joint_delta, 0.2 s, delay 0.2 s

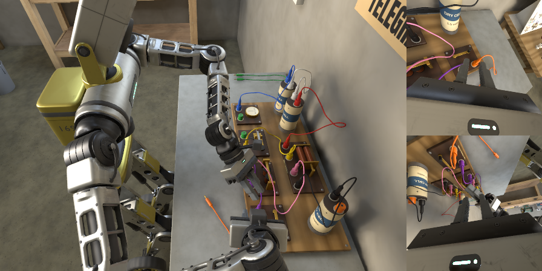R joints 26 66 -6 97 -67 94 -62, 411 -320 246, 11 70 -70, -99 13 -2, 24. L joints 84 -3 -101 90 39 -51 81, 451 -214 162, 51 -56 -65, -61 -77 19, 24. Torso joints 411. Base. Camera 291 -582 845, 1 66 -75, 100 -4 -2

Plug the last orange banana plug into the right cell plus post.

R548393333552404570348500 L522650619659615355693500 T502
